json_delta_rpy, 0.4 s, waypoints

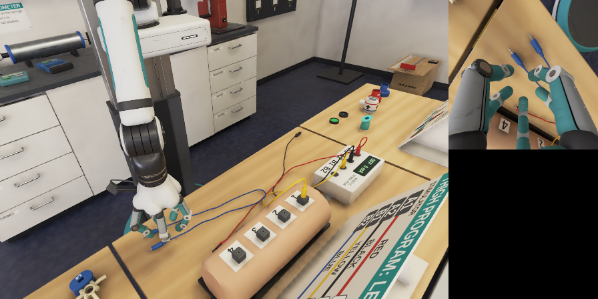R 565 -169 70, 0 -2 -100, 1 100 -2, 49, tips 0 -37 147, 25 -8 146, 17 24 146, -18 24 146, -25 -8 147. Base. Camera 1012 -244 581, -71 40 -58, 52 85 -6

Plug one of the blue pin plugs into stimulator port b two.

{"arm": {"position": {"x": -6.8, "y": -19.6, "z": -42.7}, "rotation": {"roll": 1.8, "pitch": 0.0, "yaw": -0.4}, "thumb": {"thumb_x": 0.0, "thumb_y": -0.4, "thumb_z": 0.6}, "index": {"index_x": 0.1, "index_y": -0.1, "index_z": 0.0}, "middle": {"middle_x": 0.0, "middle_y": 0.2, "middle_z": 0.0}, "ring": {"ring_x": 0.0, "ring_y": 0.1, "ring_z": 0.0}, "little": {"little_x": 0.1, "little_y": 0.1, "little_z": -0.1}}, "base": {"forward": -0.1, "left": -0.1, "turn_left": 0.0}}
